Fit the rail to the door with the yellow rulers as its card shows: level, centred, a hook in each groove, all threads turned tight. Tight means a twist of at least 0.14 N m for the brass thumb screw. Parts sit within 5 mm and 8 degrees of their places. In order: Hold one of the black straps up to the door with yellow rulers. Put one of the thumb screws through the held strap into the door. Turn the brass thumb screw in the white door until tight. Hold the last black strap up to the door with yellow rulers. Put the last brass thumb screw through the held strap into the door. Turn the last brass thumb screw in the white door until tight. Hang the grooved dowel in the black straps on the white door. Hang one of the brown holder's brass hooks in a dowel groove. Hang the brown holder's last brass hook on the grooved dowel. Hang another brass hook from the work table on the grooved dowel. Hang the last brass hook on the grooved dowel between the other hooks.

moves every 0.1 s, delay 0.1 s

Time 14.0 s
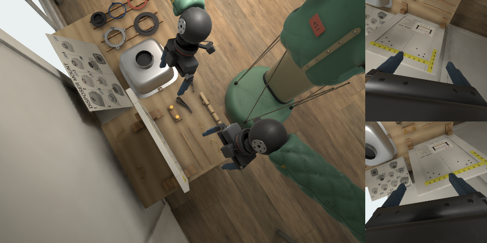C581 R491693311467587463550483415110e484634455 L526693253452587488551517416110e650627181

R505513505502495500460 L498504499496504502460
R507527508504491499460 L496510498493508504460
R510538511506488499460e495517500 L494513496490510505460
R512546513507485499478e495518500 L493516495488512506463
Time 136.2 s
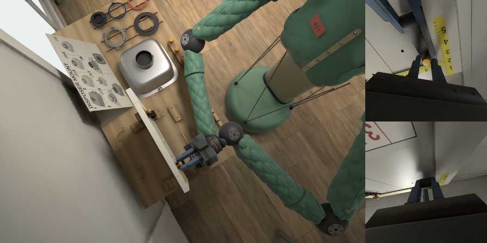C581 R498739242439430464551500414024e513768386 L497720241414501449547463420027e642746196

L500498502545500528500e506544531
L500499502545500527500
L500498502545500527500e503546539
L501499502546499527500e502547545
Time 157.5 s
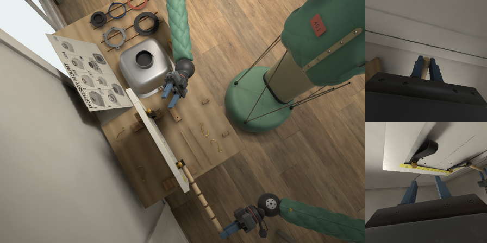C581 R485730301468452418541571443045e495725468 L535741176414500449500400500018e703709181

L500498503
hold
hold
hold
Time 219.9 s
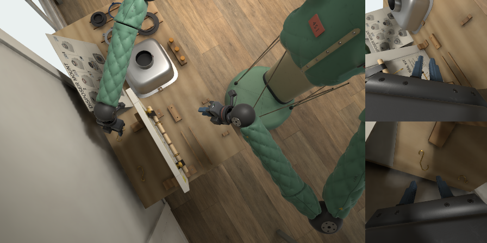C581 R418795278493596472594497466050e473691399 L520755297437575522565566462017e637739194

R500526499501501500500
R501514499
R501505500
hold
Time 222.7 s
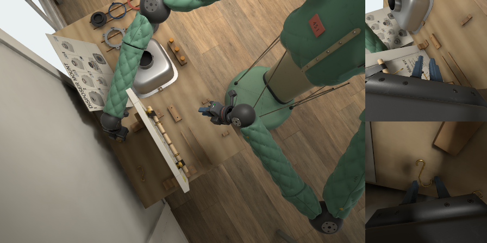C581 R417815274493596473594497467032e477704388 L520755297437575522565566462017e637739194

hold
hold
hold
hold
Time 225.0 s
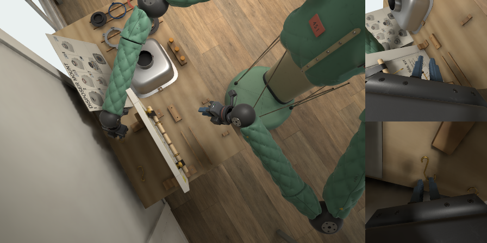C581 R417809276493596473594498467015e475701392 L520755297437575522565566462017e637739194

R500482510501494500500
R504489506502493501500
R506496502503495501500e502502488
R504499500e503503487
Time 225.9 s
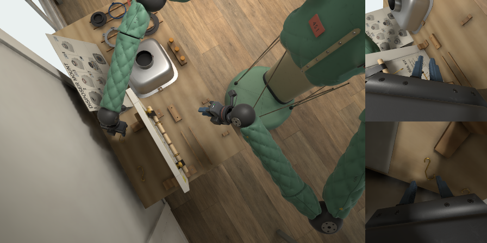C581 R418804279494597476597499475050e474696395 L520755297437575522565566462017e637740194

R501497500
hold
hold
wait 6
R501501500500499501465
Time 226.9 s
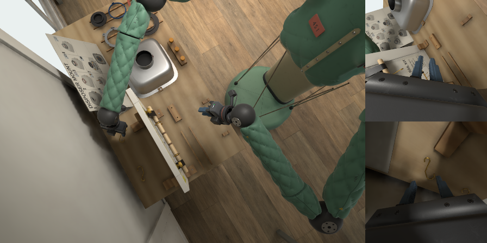C581 R418803278494597476597499475050e474696395 L520755297437575522565566462017e637740194

R501504499
R501511498499500500500
R500515496
R500518496
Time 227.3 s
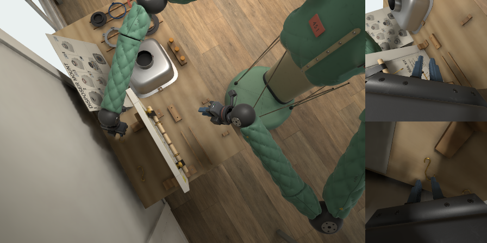C581 R418808277494597475597499475015e475700393 L520755297437575522565566462017e637740194

R500515497
R500512498
R501508498
R501504499
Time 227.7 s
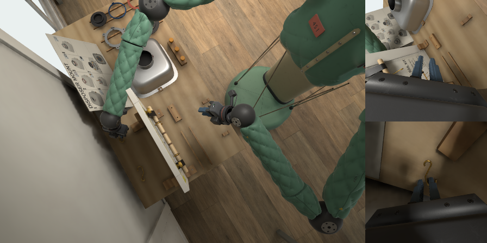C581 R418814276494597475597499475015e476703391 L520755297437575522565566462017e637740194

R500501500
hold
hold
R501498501500500500485
Re503505486
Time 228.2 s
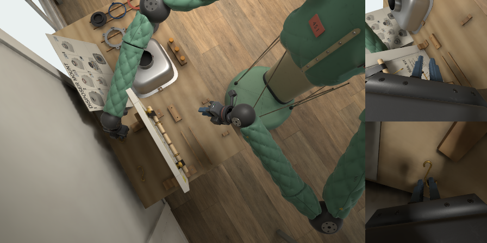C581 R417815275494597475597499475015e477705390 L520755297437575522565566462017e637740194

hold
hold
hold
hold
hold
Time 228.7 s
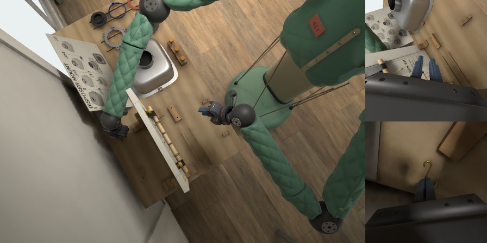C581 R418815276494597475597499475002e477704389 L520755297437575522565566462017e637740194

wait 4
R501498501500500501512
hold
hold
hold
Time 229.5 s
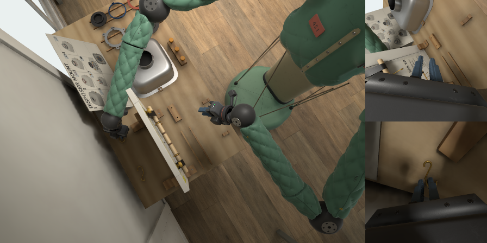C581 R418815276494597475597500475014e477704389 L520755297437575522565566462017e637740194

hold
R501496501
R501494502
R501489503
R502486504
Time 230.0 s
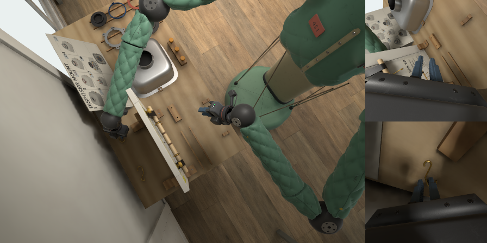C581 R418813276494597475597500475014e476702390 L520755297437575522565566462017e637740194

R502484504
R502484504500500500535
R499483505499500499500
R498483506
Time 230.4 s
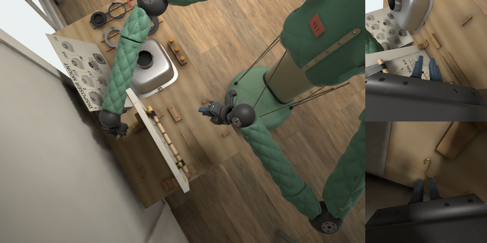C581 R418807278494597475597499475014e475699394 L520755297437575522565566462017e637740194

R501487505
R504490501501500500500
R504495500501500501500
hold
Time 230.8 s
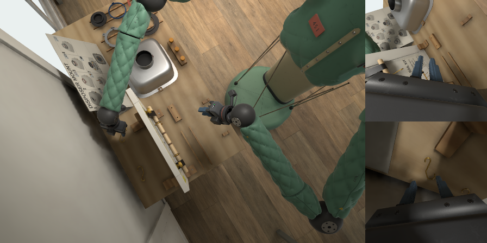C581 R418804278494597475597499475049e474697396 L520755297437575522565566462017e637740194

hold
R501498501
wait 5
R501501500500500500465
R501504499
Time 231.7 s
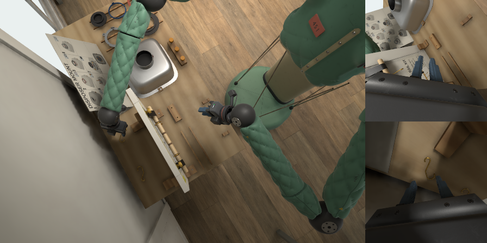C581 R418804278494597475597500475049e474697396 L520755297437575522565566462017e637740194

R500510497e505514481
R500515496e506517477
R501517496
R500515497
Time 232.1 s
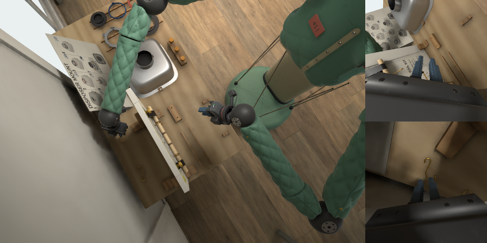C581 R418809277494597475597500475014e475701392 L520755297437575522565566462017e637739194

R500511497500500500500
R501507498
R501505499
R500502500
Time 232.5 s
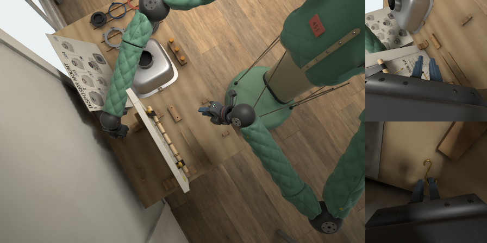C581 R418814276494597475597499475014e477704389 L520755297437575522565566462017e637740194

hold
hold
R501498501500500500485
hold
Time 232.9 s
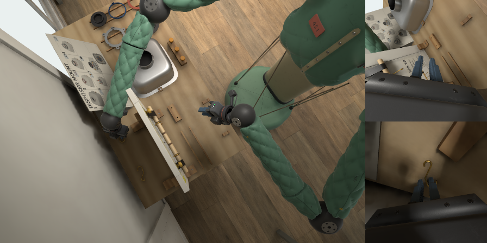C581 R417815275494597475597499475014e477704389 L520755297437575522565566462017e637740194

hold
hold
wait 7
R501495501
R501493502
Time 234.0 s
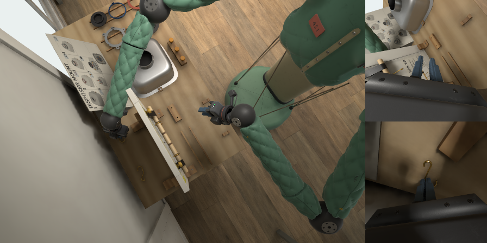C581 R417815275494597475597499475002e477705389 L520755297437575522565566462017e637740194

R501494502
hold
hold
R501490502
R502482503
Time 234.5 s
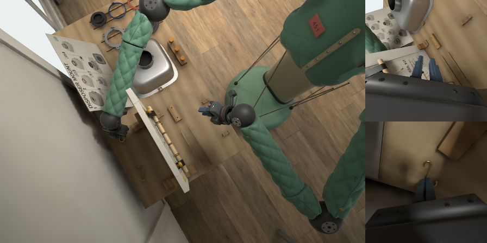C581 R418814276494597475597499475002e476703390 L520755297437575522565566462017e637740194

R502478504e499493498
R503479504e499494497
R502476504500501499500e499494499
R504473505499501498500e498494502
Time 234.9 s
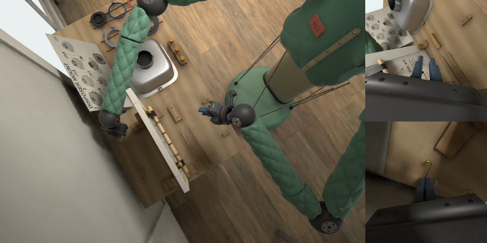C581 R418806277494597475597500475002e475698393 L520755297437575522565566462017e637739194

R507462505498501496500e497488507
R509452506498501495500e497484512
R511445507498502494500e497482515
R511442507497502494500e497483515
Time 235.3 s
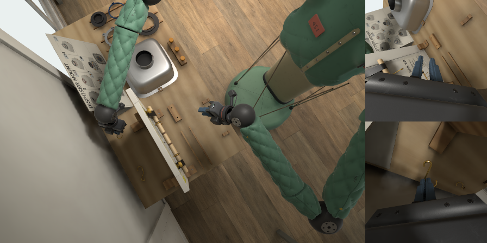C581 R420792279498596473596495474002e473690400 L520755297437575522565566462017e637739194

R511441507497502494500e498480515
R511443508498502494500e499482513
R511442507498501494500e499483510
R511442507497501494500e499484510
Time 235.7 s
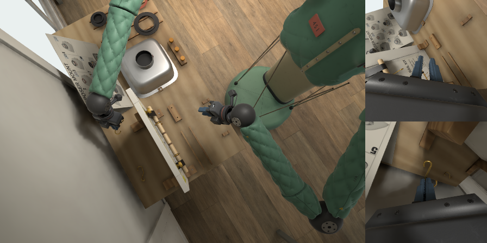C581 R425765282506595469594485471002e471677413 L520755297437575522565566462017e637739194

R512444507497502494500e499485508
R511441506497502493500e501485510
R511441506497502494500e500485505
R512444507498502494500e501486505
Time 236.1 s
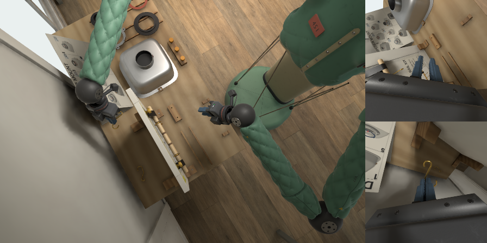C581 R429744285513593465592476469002e471670419 L520755297437575522565566462017e637739194

R511442508498502494500e501486505
R511440506497502494500e501485504
R512442507497501494500e501485502
R512443507497502494500e502487504
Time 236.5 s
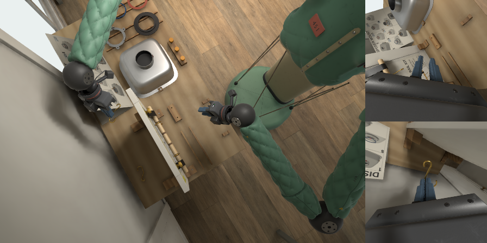C581 R433720287519590462589467468002e472662426 L520755298437575522565566462017e637739194

R515446509497503494500e502489506
R518452512497503494500e503491511
R522462517496505494500e504495520
R527472521495507495500e505500527
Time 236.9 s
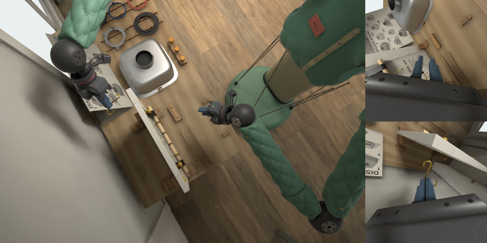C581 R439699292525587457584458466002e474655433 L520756298437575522565566462017e637740194

R534483527494508495500e508504538
R538492531493509495500e511508545
R539502529494511494500
R539511526496512493500
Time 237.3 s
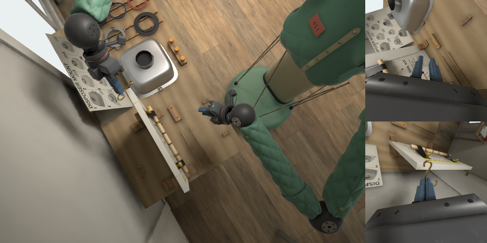C581 R451691302525581447577450460002e478655451 L520755298437575522565566462017e637740194

R537521518499512492500
R534528510502512491500e505508514
R532538501505512490500
R529543495507512489500
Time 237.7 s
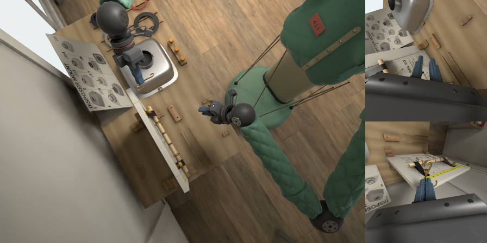C581 R468701311524577441560440447002e483659466 L520755298437575522565566462017e637739194

R527547493508512488500e493511487
R527548492508513488500e492509483
R527549492508513488500e491510479
R527549491509512488500e490511477
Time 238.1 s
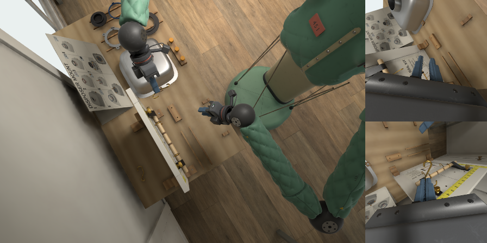C581 R478719308527579444541439433002e482662463 L520756297437575522565566462017e637740194

R527550491509512488500e489514473
R527548490508512488500e490516475
R527548491508513488500e491516474
R527551491509513488500e491519471 Le497501499
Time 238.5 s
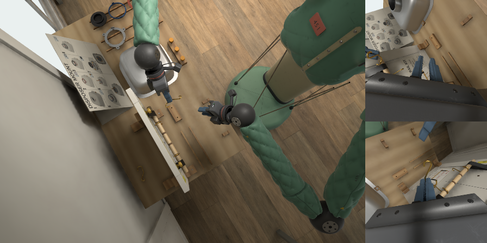C581 R490744304532580450513443419002e478668453 L520756298437575522565566461017e636740194

R525545490508512488500e490518472
R525543492508511489500e492517472 L501497499
R520535495506509492500e494517476 L500498499498501501500
R512518496503505495500 L496493498497501503500
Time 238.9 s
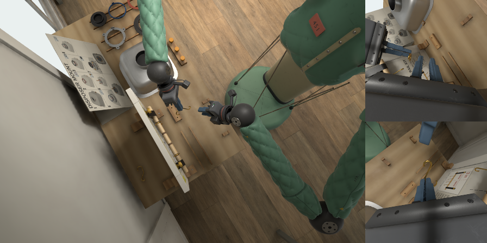C581 R500764300537580453490454412002e475674443 L520755297437575522565566461017e636739193

R506507498502502498500 L494492498497501504500e496496501
L494491498497501504500
R502499500500500500500 L497495499498501503500
hold
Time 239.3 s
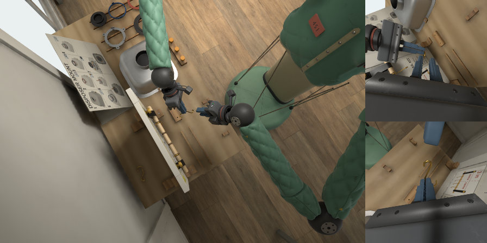C581 R502767299538580454486456411002e474674441 L517753296434572520561567457017e635738194

hold
hold
R501498500
hold
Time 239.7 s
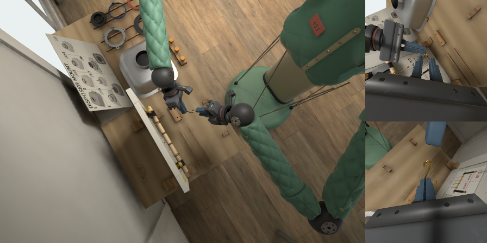C581 R502767299539580454486456411002e474674441 L517753296433572520560567457017e635738194

L502498500
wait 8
L499502500
L495505501
L490510503
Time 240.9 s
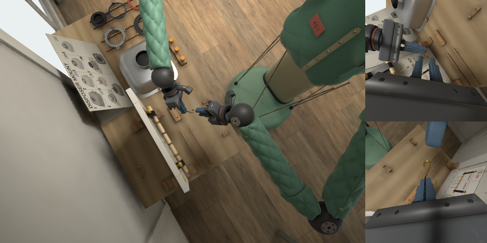C581 R502767299539580454486456411002e474674441 L516753296433572520560567457017e635738194

L487513504
L488513504
L491510503
L495506502
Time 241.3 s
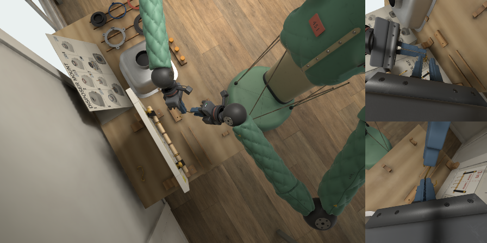C581 R502767299539580454486456411002e474674441 L511759298434572520560567457017e632741196

L498502501
L500500500
L501499500
L501499500500500500483
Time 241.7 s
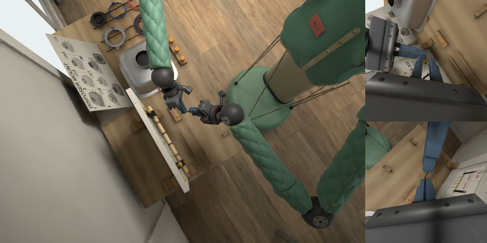C581 R502767299539580454486456411002e474674441 L509760298433572520560567457017e631743198

hold
hold
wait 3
R502499500500500500514
hold
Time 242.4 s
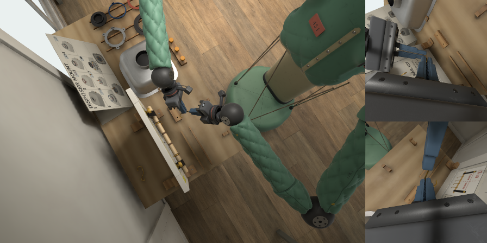C581 R502767299539580454486456411002e474674441 L509760298434572520560567457003e631743198

hold
hold
R501498500
hold
R500497501
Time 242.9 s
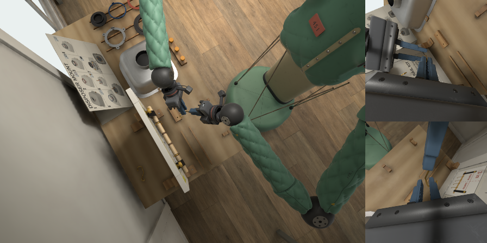C581 R502767299539580454486456411016e474674442 L509760298434572520560567457003e631743198

R498496502
R495493503
R490490506
R487488508 L501498499500501499500
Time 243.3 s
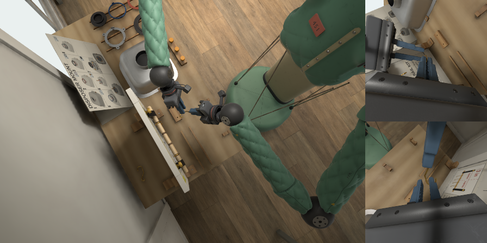C581 R499765301539580454486456411016e475674444 L509760298434572520560567457003e631743198

R486487509 L501496497498502498500
R488488507 L500494492496503496500
R492492505 L500492487493505493500
R497495502 L499489483491507490500e480468490
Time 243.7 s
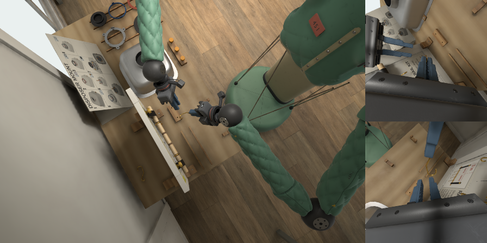C581 R494761304539580454486456412016e476673448 L509759296437576519561563452003e629740196

L498488482490508489500e478465490
L498487481489509489500
L499487480489509488500
L499486480489509488500
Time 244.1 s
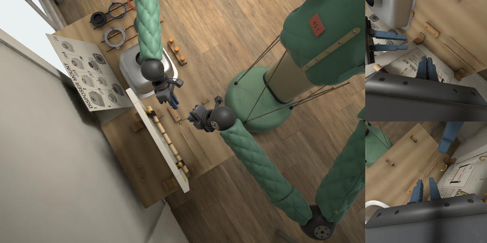C581 R493760304539580454486456411016e476673449 L507754287455588512563542434003e620723192

L499487480489508489500
L499486480489509489500
L499486481489509489500
L498486480489508489500
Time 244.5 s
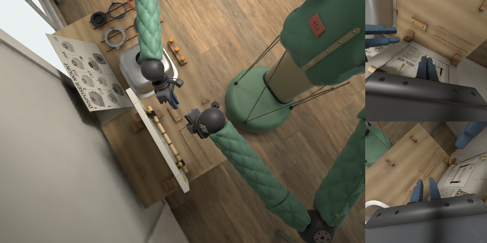C581 R493760304539580454486456411016e476673449 L506749279471596502559520421003e612712191

L498486480490508489500
L494488480491507490500
L489493481493505493500e483485505
L486497484496503496500e486490505
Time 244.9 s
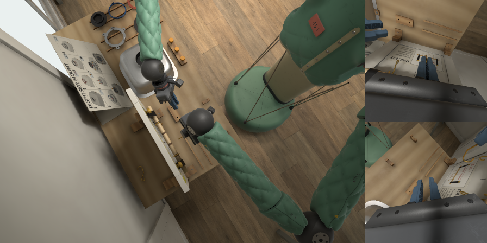C581 R493760304539580454486456411016e476673449 L503745271484598492552502415003e606703192

L487499488
L492501493
L497500497
hold
